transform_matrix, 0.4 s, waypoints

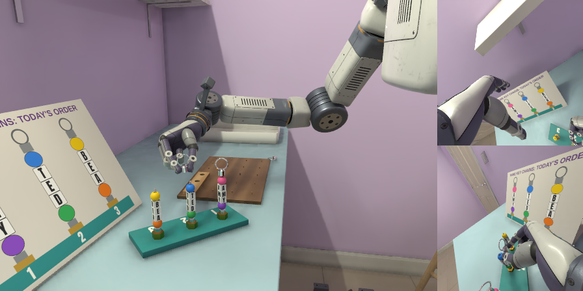R 499 -79 136, -41 73 -55, 87 49 0, 3, tips 16 33 125, 16 58 126, 6 44 67, -10 41 59, -21 41 54. L 625 -19 495, 0 0 -100, -100 0 0, 96, tips 15 12 123, 21 -106 124, 4 -106 125, -13 -107 122, -28 -104 102. Camera 281 565 364, 21 -94 -26, -98 -21 -2
right matrix: -0.267 0.873 -0.407 0.499 0.480 0.487 0.729 -0.079 0.835 -0.001 -0.550 0.136; gripper: 0.003; thumb: 0.016 0.033 0.125; index: 0.016 0.058 0.126; middle: 0.006 0.044 0.067; ring: -0.010 0.041 0.059; little: -0.021 0.041 0.054
left matrix: 0.000 -1.000 0.000 0.625 -1.000 0.000 0.001 -0.019 -0.001 0.000 -1.000 0.495; gripper: 0.096; thumb: 0.015 0.012 0.123; index: 0.021 -0.106 0.124; middle: 0.004 -0.106 0.125; ring: -0.013 -0.107 0.122; little: -0.028 -0.104 0.102

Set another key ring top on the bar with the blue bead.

right matrix: -0.270 0.869 -0.415 0.499 0.477 0.495 0.727 -0.078 0.837 -0.002 -0.548 0.136; gripper: 0.001; thumb: 0.016 0.038 0.123; index: 0.017 0.053 0.125; ring: -0.010 0.041 0.060
left matrix: 0.000 -1.000 0.000 0.625 -1.000 0.000 0.000 -0.019 0.000 0.000 -1.000 0.495
